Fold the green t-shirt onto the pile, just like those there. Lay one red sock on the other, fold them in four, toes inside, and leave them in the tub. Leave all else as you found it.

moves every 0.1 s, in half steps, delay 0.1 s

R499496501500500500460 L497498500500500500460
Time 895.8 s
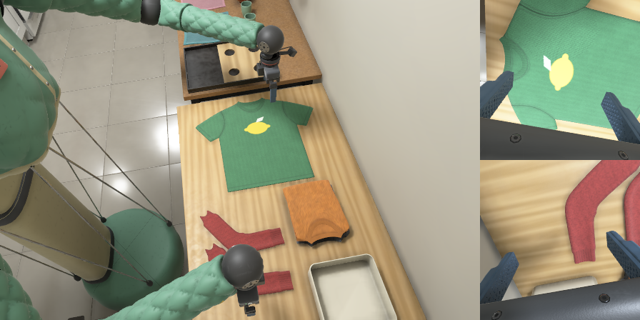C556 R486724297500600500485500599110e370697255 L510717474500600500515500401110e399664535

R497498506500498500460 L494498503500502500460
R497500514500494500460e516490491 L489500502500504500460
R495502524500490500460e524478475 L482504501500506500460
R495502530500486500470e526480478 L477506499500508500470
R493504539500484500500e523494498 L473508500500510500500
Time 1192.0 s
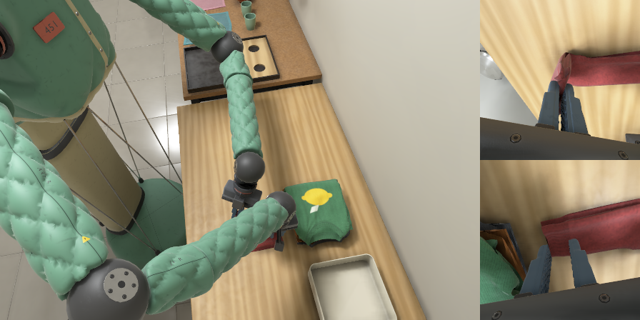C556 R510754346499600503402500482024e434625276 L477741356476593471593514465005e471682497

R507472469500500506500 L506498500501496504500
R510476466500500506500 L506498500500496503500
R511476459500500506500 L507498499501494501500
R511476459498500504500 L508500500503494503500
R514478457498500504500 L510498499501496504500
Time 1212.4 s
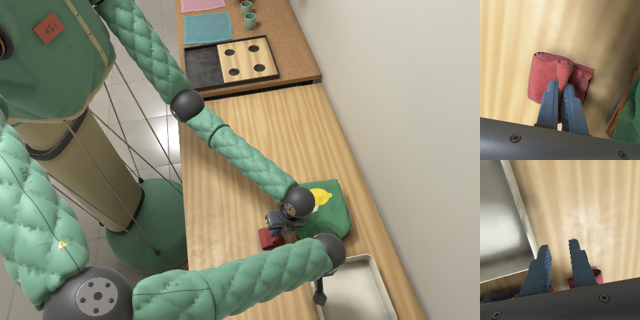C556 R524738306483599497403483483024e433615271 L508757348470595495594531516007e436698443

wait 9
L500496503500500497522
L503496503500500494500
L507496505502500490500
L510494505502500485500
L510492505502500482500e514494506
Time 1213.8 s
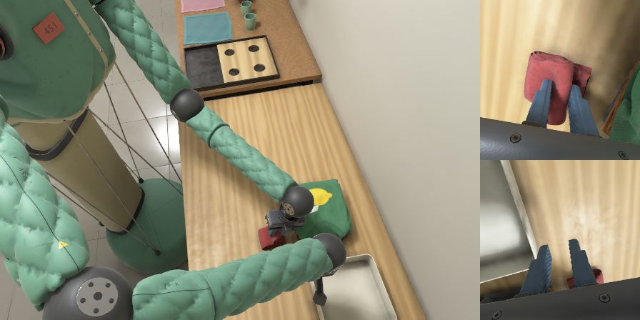C556 R524738306483599497403483483024e433615271 L509757348474596496595527516029e436698444

L510492505502500482500e515494505
L510492505503500483500
L510494505502500485500
L514496503502500482500
L518498505502500479500
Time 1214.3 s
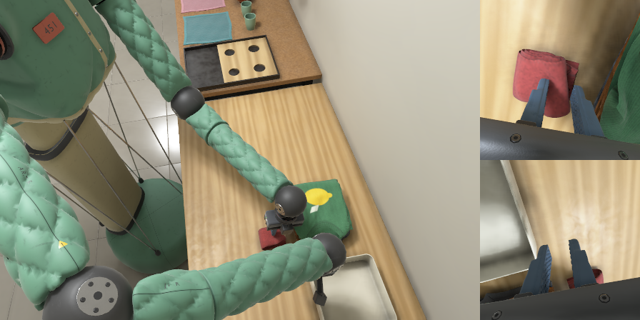C556 R524738306483599497403483483024e433615271 L512756349489599498598511516029e436700448

L511504503502500485500
L503508503502500493500
L500508503
L500508503
hold
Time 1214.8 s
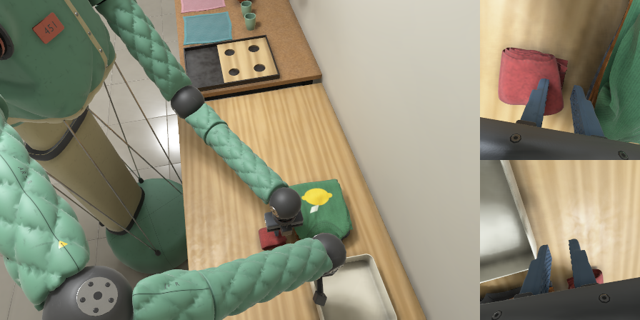C556 R524738306483599497403483483024e433615271 L514758349500600500599500516029e436700450

hold
L497490503
L497484503
L497478503
L496472501
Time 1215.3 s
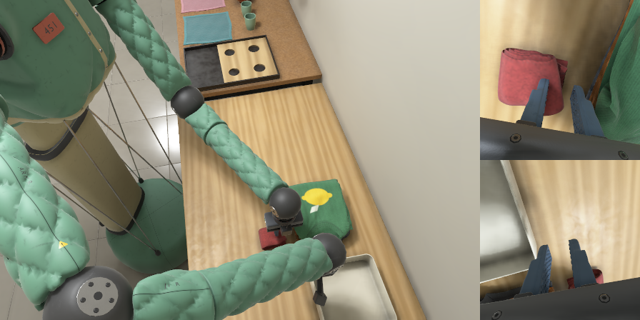C556 R524738306483599497403483483024e433615271 L514757349500600500599500516029e435700450

L496468501
L493466501
L491468502e513492493
L487468504e512494495
L486470505e506496495
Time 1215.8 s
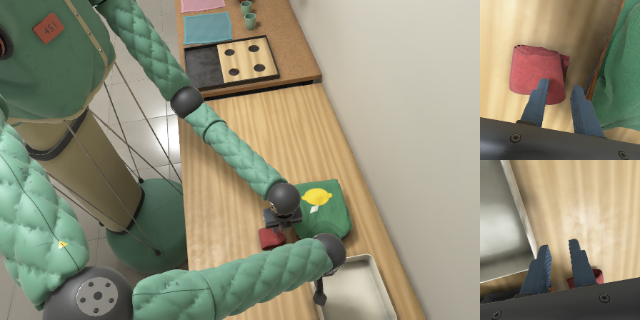C556 R524738306483599497403483483024e433615271 L513750349500600500599500516029e435701450

L481470504e502496493
L479472503e500496494
L479474503
L483480505
L487486504
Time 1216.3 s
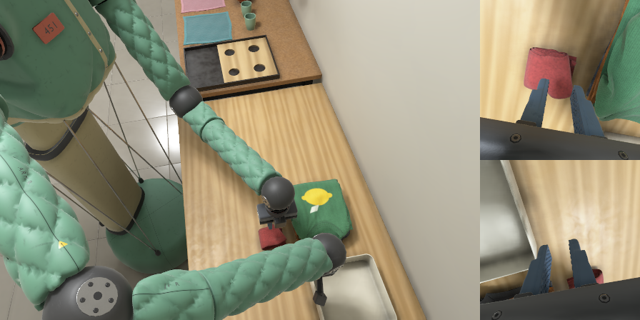C556 R524738306483599497403483483024e433615271 L509743350500600500599500516029e433702452

L493492504
hold
hold
hold
R497496506500502500540 L494494511
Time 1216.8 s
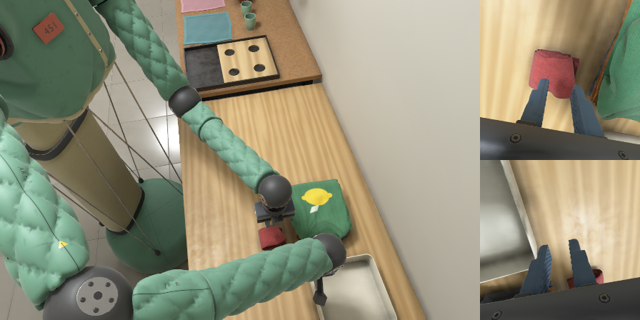C556 R524738306483599497403483483024e433615271 L507742350500600500599500516029e432703452

R497496508499506499540 L492490521500502500500
R495494510499512499540 L489488532500504500500
R495494510499514499540 L487484539
R495496513497516497533 L484484548500504500500
R494496517497520497500 L481482556500506500500e500510541
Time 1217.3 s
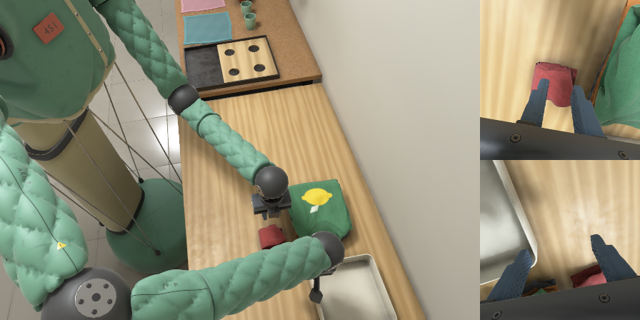C556 R524738308484599498402484491084e432615270 L505739357500600500599500514029e431705457

R491494519497524497500 L478480564500506500500e500512550
R491494522496528496500 L476480571500506500500e494512552
R491496525496530496500 L473478574500508500500e491514555
R489496526496530496500e510506510 L472478575500510500500e492510556
R489496526496532496500e510506510 L472480575501512501500e492510559
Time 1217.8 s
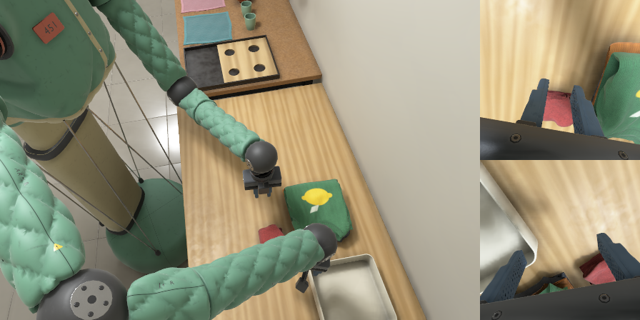C556 R522738314487599498402488517089e431615269 L498734375501600500600499508029e427710473

R489496526497532497500e508508509 L473480574501514501500e496506558
R486498529497532497500 L470482574500516500500e496504564
R487496531499532496500 L472482573500518500500
R486496532499534496500 L469482572501518501500
R483498532499534496500 L469482572501518501500
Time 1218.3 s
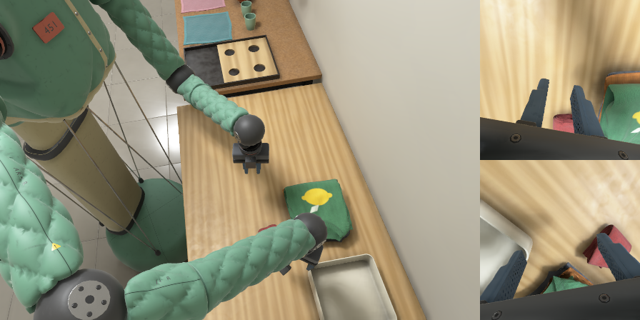C556 R519738321490600499412492546089e431614269 L491730395501600500600499492029e423713493

R483498535497532497500 L469482570500518500500
R483498535497534497500 L469484570500518500500e497494568
R483498535499534496500 L472484567500518500500e502490567
R482498533499534496500 L472486567501518501500e499488564
R482498533497532497500 L471486563501518501500
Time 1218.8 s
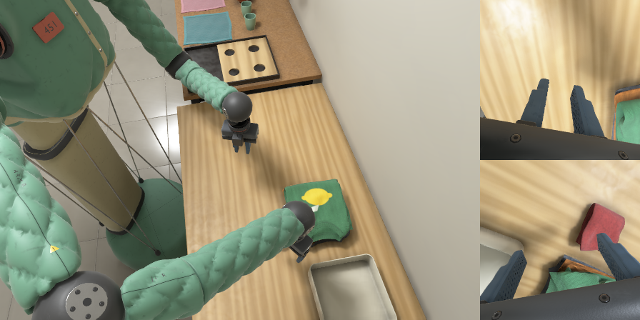C556 R514738331494600500433496574089e429616268 L482725415501600500597499474029e418711516

R482498533497532497500 L471486560500518500500e500486562
R482500536499534496500e508510509 L472488558500518500500e522470580
R483500535499534496500 L474490554500518500500e545454592
R485502533499532496500 L477488551499516501500e549446588
R482506530500530497500 L477490546500514503500e544450577
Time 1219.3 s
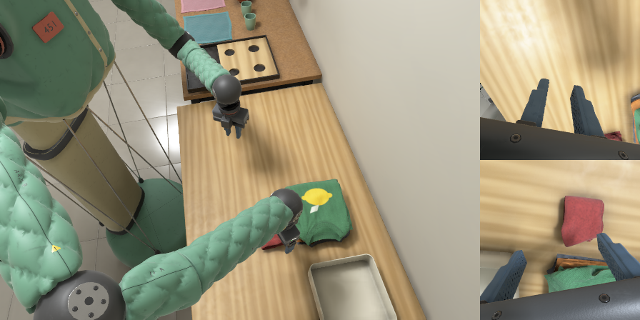C556 R510739339497600500456499590089e430617269 L476723428501600500591499460029e421705535

R483508529500526497500 L480492537501512501500e539454562
R483508526500524497500 L483492532500512500500e524466546
R485508522500520497500 L486494526500510500500e510478532
R488504517500516500500 L486496521500508500500
R491502514500512500500 L490496515500506500500
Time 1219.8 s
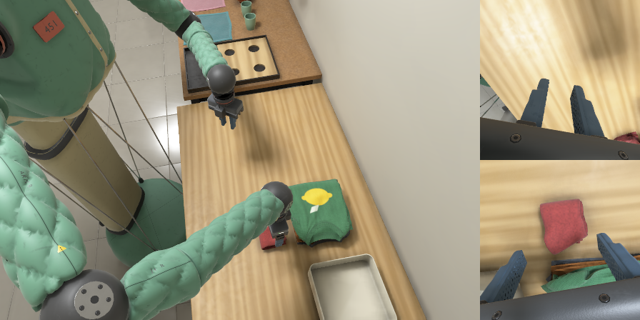C556 R507742345500600500477500597089e429621270 L471721437501600500587499450029e428694552

R494502511500510500500 L492496512499504501500
L495496507
hold
hold
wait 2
L497498500
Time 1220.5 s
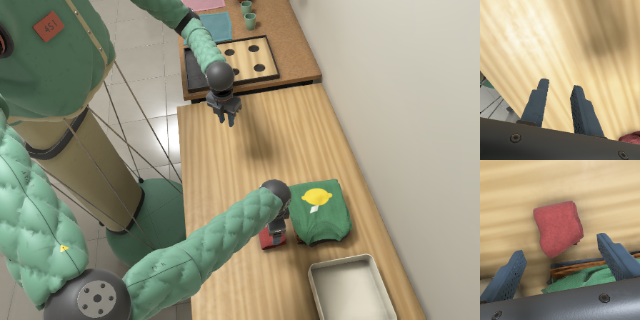C556 R506742347499600500483500599089e429622270 L470721439500600499585499448029e427693555

R496498501
hold
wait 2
R500502500
R499506501
R499512501500500497500
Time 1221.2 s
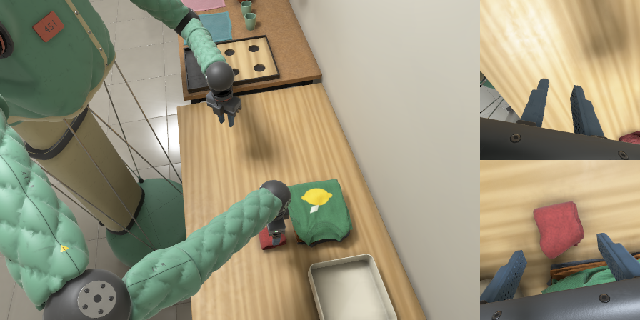C556 R506743347499600500483500599089e429622270 L470721439500600499585499448029e427693555

R497518500
R497524500500498500500
R499528501500498500500
R500532500
R500532500e512520519
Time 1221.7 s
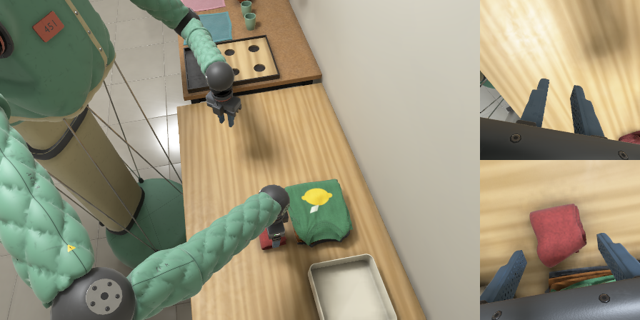C556 R506750347500600500482500598089e429626272 L470721439500600499585499448029e427693555

R499534501e513520520
R499532501
R496532501
R497532500
R499526501
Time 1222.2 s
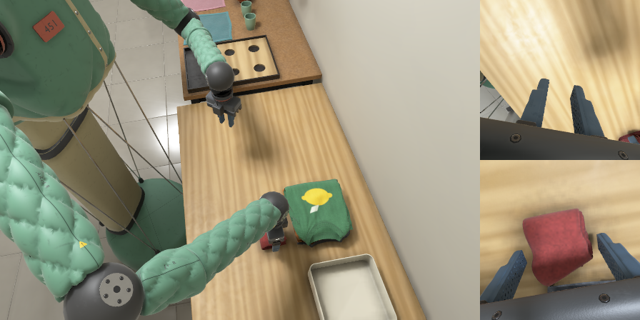C556 R506760347500600500482500598089e431631275 L470721439500600499585499448029e427693555

R500520500
R499514501
R497508503
R499502501
hold
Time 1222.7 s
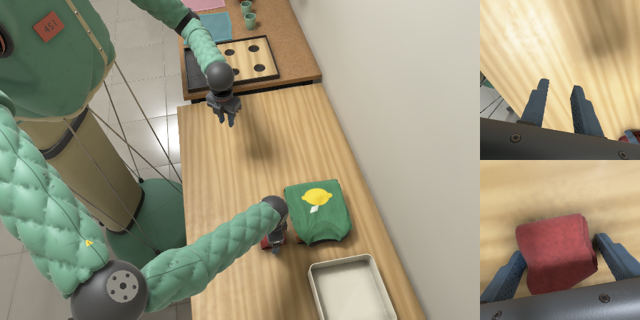C556 R506765347500600500482500598089e431635277 L470721439500600499585499448029e427693555

hold
R499498499499498499497
R497498500499498499496
R499496501500500500500
R499496501500500500497
hold
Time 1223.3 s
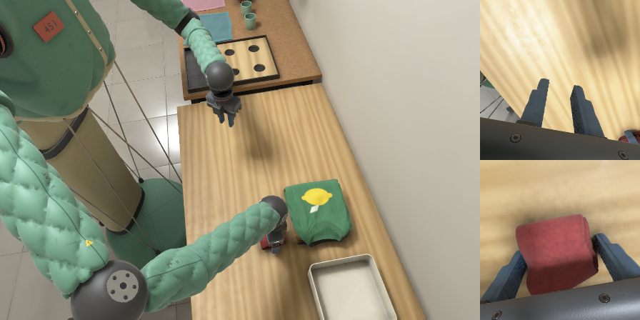C556 R506765347501600500482500598085e431635277 L470721439500600499585499448029e427693555

R497498500500500500497
hold
R499496501500500500497
R499496501
R499496501500500500497
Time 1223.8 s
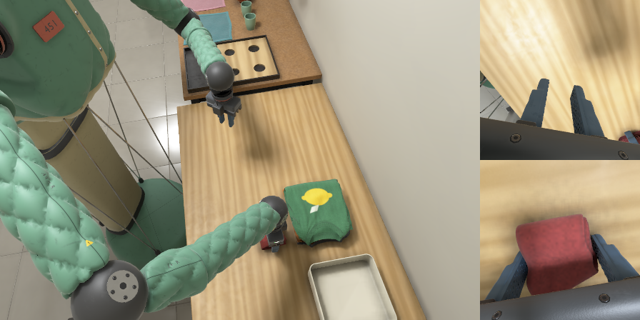C556 R506765347500600500482500598076e431635277 L470721439500600499585499448029e427693555

hold
R497498500500500500497
hold
R499498501500500500497
hold
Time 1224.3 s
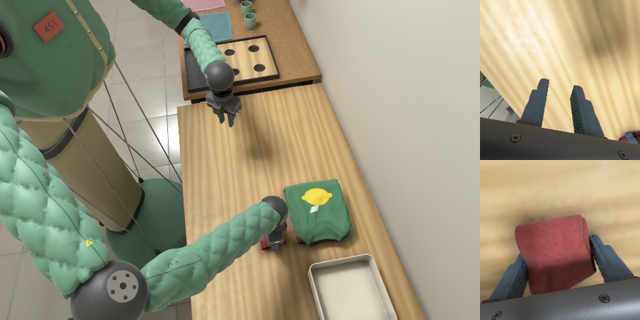C556 R506765347500600500482500598070e431635277 L470721439500600499585499448029e427693555

R499496501500500500497
hold
R499496499500500500497
hold
R499498501499500499497
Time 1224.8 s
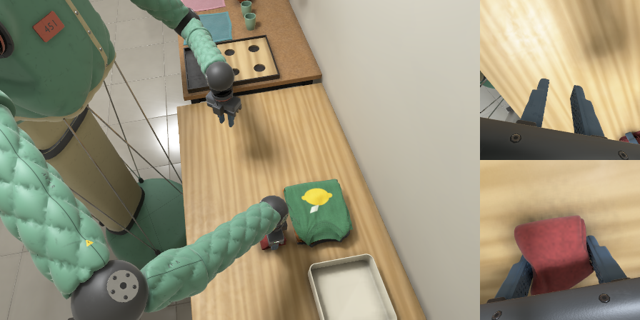C556 R506765347500600500482500598062e431635277 L470721439500600499585499448029e427693555

R499498501
R499498501500500500497
R497496500
R497496500500500500497
hold
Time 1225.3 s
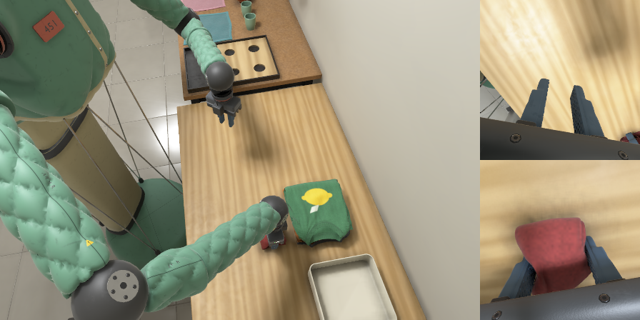C556 R506765347500600500482500598056e431635277 L470721439500600499585499448029e427693555

R499498501500500500497
hold
R499496501500500500497
hold
R497496500501500499497
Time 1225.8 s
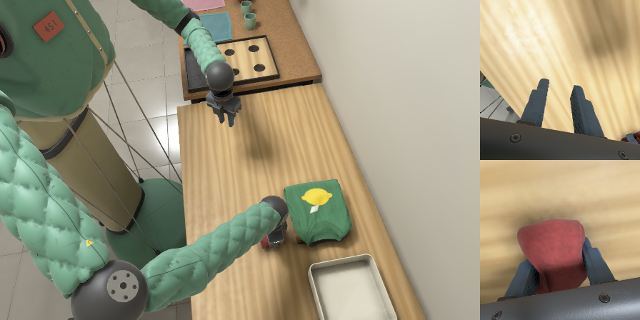C556 R506765347500600500482500598047e431635277 L470721439500600499585499448029e427693555

R497498500
hold
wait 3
R499496501500500500503
Re512500510
hold
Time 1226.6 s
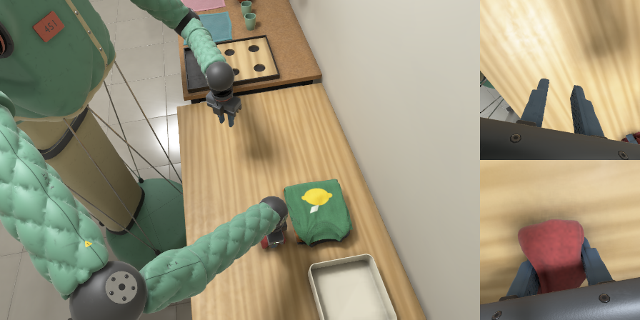C556 R506765347501600500482500598044e430635277 L470721439500600499585499448029e427693555

hold
R496498501500500500497
R497498500
hold
hold
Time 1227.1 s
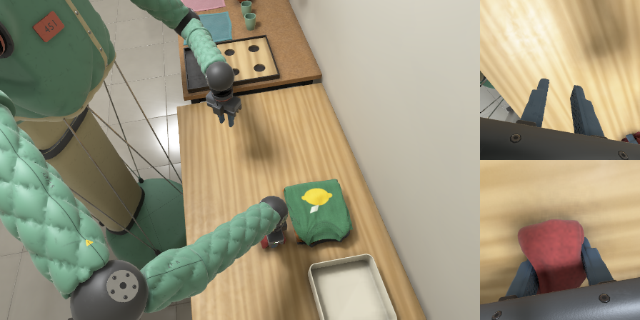C556 R506765347501600500482500598044e431634277 L470721439500600499585499448029e427693555

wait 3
R499498501500500500503
hold
hold
R497496500499500499497
hold
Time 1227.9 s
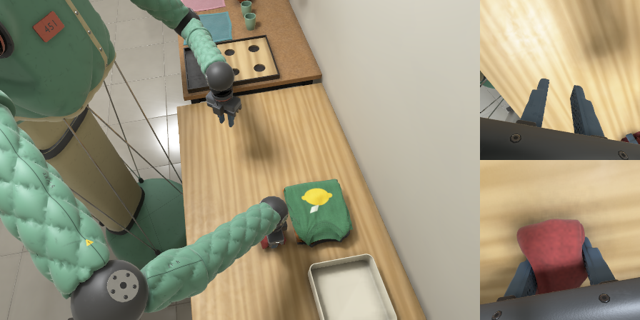C556 R506765347501600501482500598047e431634277 L470721439500600499585499448029e427693555

R499496501500500500496
hold
R499498501500500500503
hold
hold
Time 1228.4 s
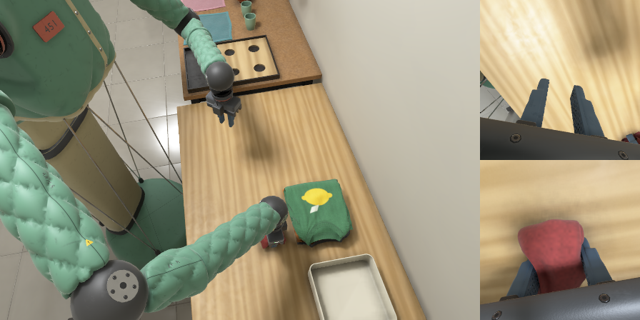C556 R506765347501600500482500598043e431634277 L470721439500600499585499448029e427693555

hold
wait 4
R497492500
R497484500
R497476500
R497472500
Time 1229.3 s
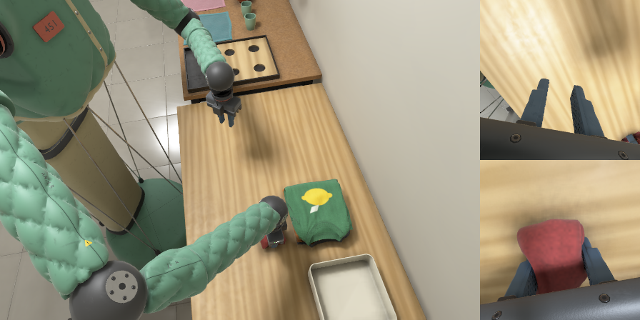C556 R506764347501600500482500598047e431634277 L470721439500600499585499448029e427693555

R496468498
R497466497
R499466496
R499468493
R499466490e504482496
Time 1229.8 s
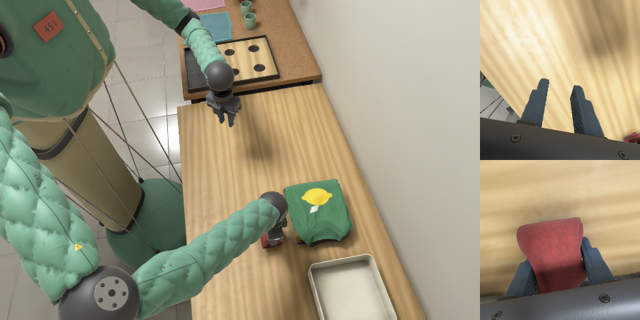C556 R506756346501600500482500598046e429630273 L470721439500600499585499448029e427693555

R498468489
R499468487
R499474487
R499478490
R497484494
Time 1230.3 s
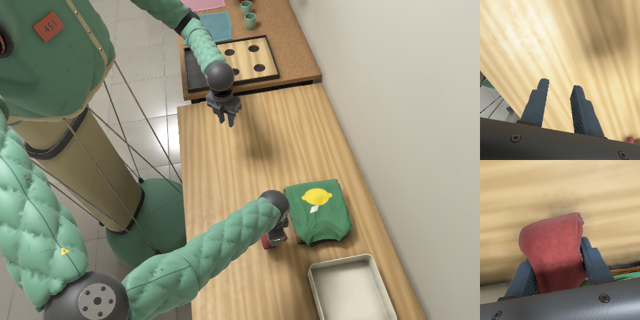C556 R506748342501600500482500598046e427624269 L470721439500600499585499448029e427693555

R499490496
hold
hold
hold
hold
R499492501
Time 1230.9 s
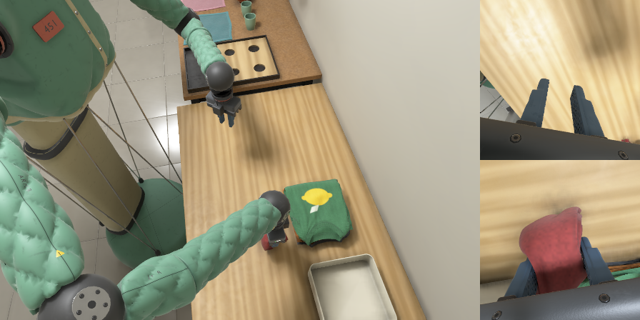C556 R506747341501600500482500598046e427623269 L470721439500600499585499448029e427693555

R500488500
R501486499
R503486500
R503482500
R504480499
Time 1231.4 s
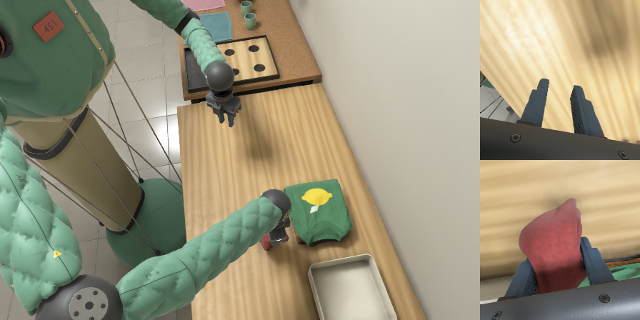C556 R507744341501600500482500598046e427623268 L470721439500600499585499448029e427693555

R506478497
R506478497
R509476498
R510474496e514488506
R513472493
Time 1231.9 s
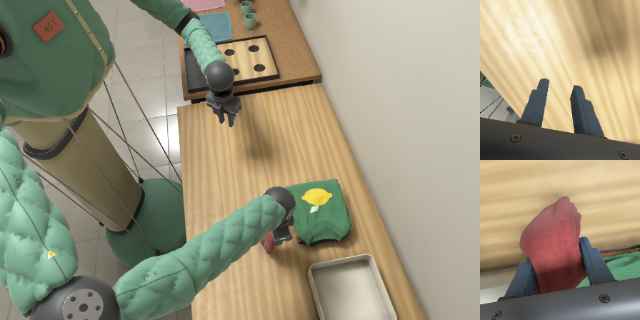C556 R509739340501600500482500598046e426620267 L470721439500600499585499448029e427693555

R516472494
R517470492
R522468491
R524468491
R527468491
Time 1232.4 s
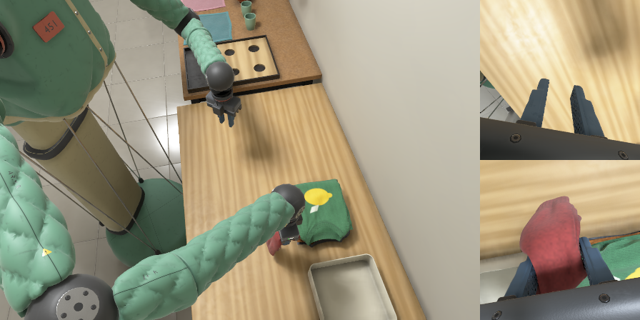C556 R514732338501600500482500598046e428616267 L470721439500600499585499448029e427693555

R529472490
R527476488
R529482487e519498515
R530486486e521498516
R529490484e522502518
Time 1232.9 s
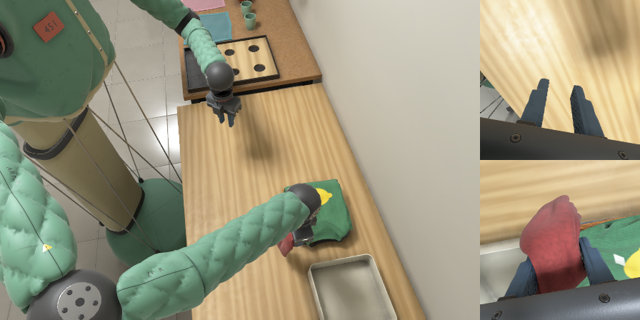C556 R523726334501600500482500598046e430613268 L470721439500600499585499448029e427693555

R529492481e518506516
R529492481e519508518
R529492481e520506519
R530494480
R530494480
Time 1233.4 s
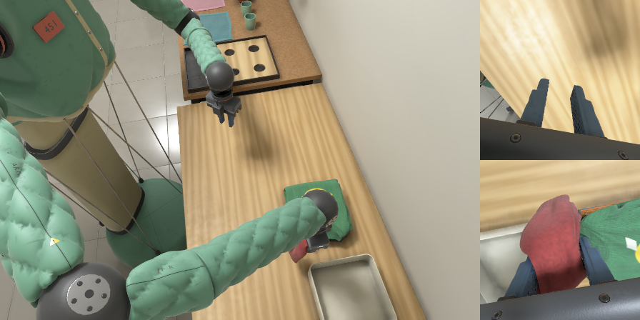C556 R531725329501600500482500598046e433613270 L470721439500600499585499448029e427693555

R530494480
R531494477
R531494477
R530494480
R532494481e529508528
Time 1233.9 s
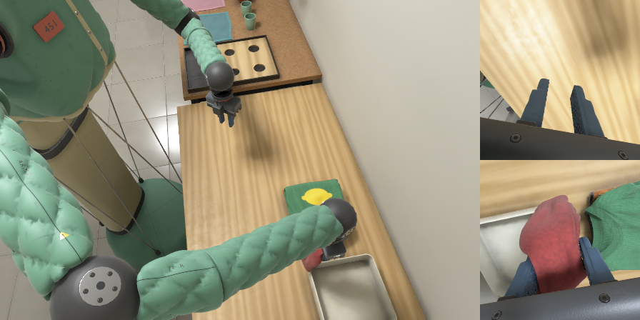C556 R541724322501600500482500598046e436614274 L470721439500600499585499448029e427693555

R532496479
R532496479 L499498501
R532496481
R535496482
R535498479
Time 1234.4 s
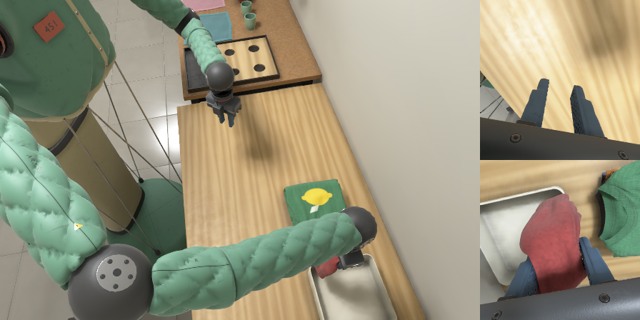C556 R550724317501600501482500598046e440614277 L470721439500600499585499448029e427693555

R538500479
R538502479e535516544
R536502480
R533500483
R530502483
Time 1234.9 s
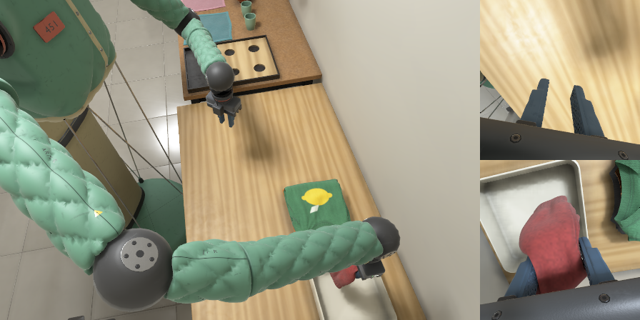C556 R560725311500600501482500598046e446617284 L470721439500600499585499448029e427693555

R526504487
R519506491
R513504493
R509508495
R506512495
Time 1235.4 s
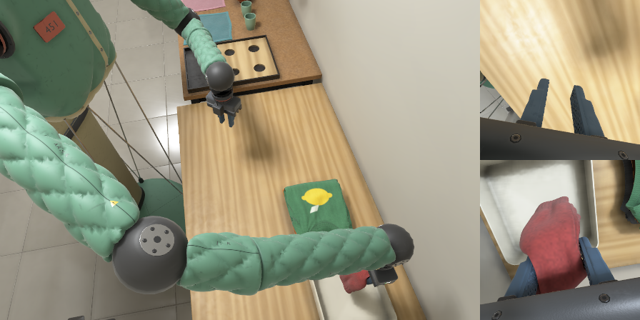C556 R567728308501600500482500598046e450621291 L470721439500600499585499448029e427693555

R504518496
R503518500
R503520500
R501518499
R500514500
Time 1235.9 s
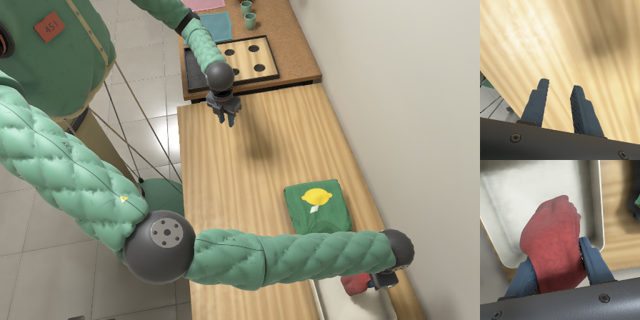C556 R568733307501600500482500598046e452624295 L470721439500600499585499448029e427693555

R499512501
R497510500
R497506500
R497502500
Re519508532
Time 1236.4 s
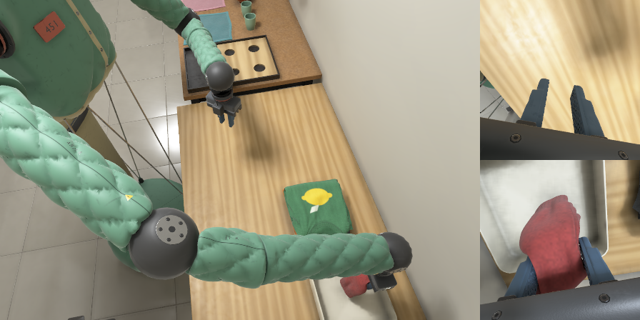C556 R569737307501600500482500598046e453627297 L470721439500600499585499448029e427693555

hold
hold
R496496501
hold
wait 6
R500498500
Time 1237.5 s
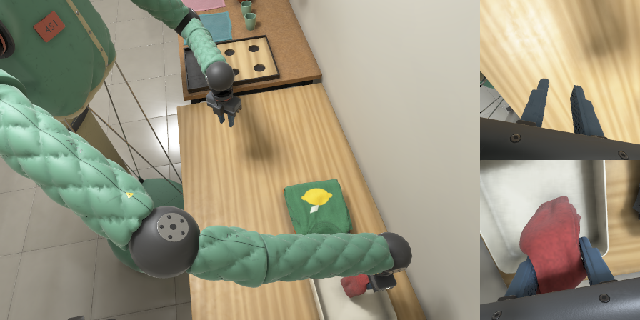C556 R569737307501600500482500598046e453626297 L470721439500600499585499448029e427693555

R504498499
R510500499
R513502499
R513506499
R510506496
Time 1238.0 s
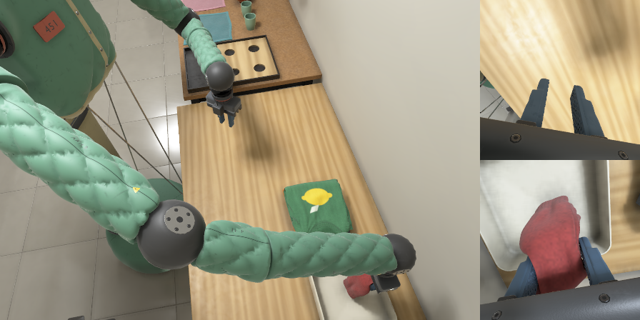C556 R572739306501600501482500598046e455628301 L470721439500600499585499448029e427693555

R506510497
R500512497
R492516497
R487516495
R483516497
